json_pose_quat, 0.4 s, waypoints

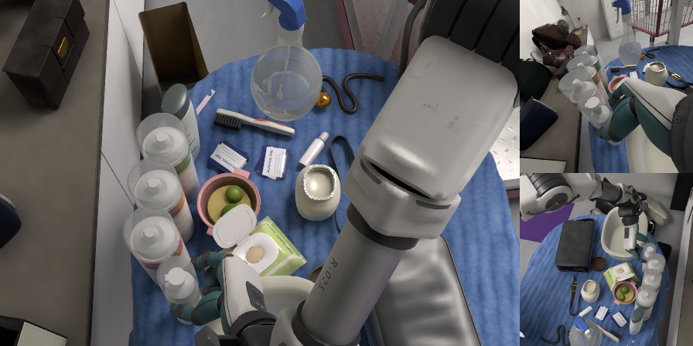R 635 -702 133, -19 -71 -68, -88 43 -20, 22, tips 14 22 124, 19 72 126, 6 45 63, -10 42 56. Camera 799 -630 880, -38 5 -92, 14 99 0
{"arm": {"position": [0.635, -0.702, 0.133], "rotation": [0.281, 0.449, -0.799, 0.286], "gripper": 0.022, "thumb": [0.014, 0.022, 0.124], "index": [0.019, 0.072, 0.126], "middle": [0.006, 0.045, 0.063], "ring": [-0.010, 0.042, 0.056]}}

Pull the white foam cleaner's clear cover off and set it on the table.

{"arm": {"position": [0.635, -0.703, 0.131], "rotation": [0.265, 0.437, -0.802, 0.309], "gripper": 0.006, "thumb": [0.022, 0.053, 0.113], "index": [0.020, 0.037, 0.112]}}
